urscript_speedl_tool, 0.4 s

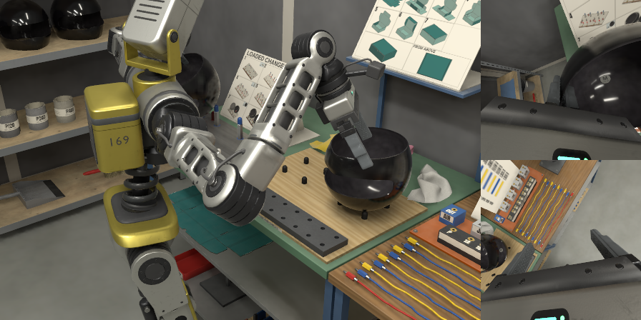R 224 467 932, 49 87 -9, -19 0 -98, 110. L -231 688 2159, 37 75 55, 15 53 -83, 6. Base. Camera 954, -1 47 88, 100 2 0

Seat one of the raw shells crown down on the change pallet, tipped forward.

speedl(in_tool([0.000, 0.000, 0.000, 0.00, 0.00, 0.00]), a=5) # right
rq_move(0) # right
speedl(in_tool([-0.009, 0.014, 0.019, -0.01, 0.01, -0.01]), a=5) # left
rq_move(255) # left
set_base([0.000, 0.000, 0.000])
